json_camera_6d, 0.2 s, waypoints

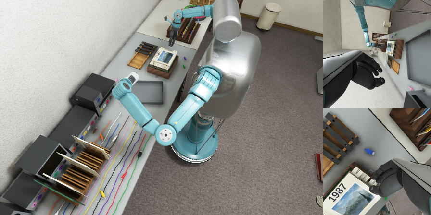R 70 -514 1527, -33 94 4, 22 4 97, 17, tips 15 31 124, 24 63 125, 7 63 125. L -187 -155 1065, -43 -8 90, -66 70 -25, 15, tips 15 -32 124, 23 -62 125, 7 -62 125. Base. Camera 1110, 5 -55 -83
{"right": {"position": [0.070, -0.514, 1.527], "rotation": [-0.917, -0.332, 0.223, 0.224, 0.038, 0.974], "gripper": 0.017, "thumb": [0.015, 0.031, 0.124], "index": [0.024, 0.063, 0.125], "middle": [0.007, 0.063, 0.125]}, "left": {"position": [-0.187, -0.155, 1.065], "rotation": [0.612, 0.705, 0.358, -0.663, 0.704, -0.255], "gripper": 0.015, "thumb": [0.015, -0.032, 0.124], "index": [0.023, -0.062, 0.125], "middle": [0.007, -0.062, 0.125]}, "base": [0.000, 0.000, 0.000]}

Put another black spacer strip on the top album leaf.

{"right": {"position": [0.072, -0.520, 1.527], "rotation": [-0.943, -0.299, 0.148, 0.157, -0.004, 0.988], "gripper": 0.028, "thumb": [0.015, 0.026, 0.124], "index": [0.024, 0.069, 0.125], "middle": [0.007, 0.068, 0.125]}, "left": {"position": [-0.187, -0.155, 1.065], "rotation": [0.612, 0.705, 0.358, -0.663, 0.704, -0.255], "gripper": 0.015, "thumb": [0.015, -0.033, 0.124], "index": [0.023, -0.062, 0.125], "middle": [0.006, -0.062, 0.125]}, "base": [0.000, 0.000, 0.000]}
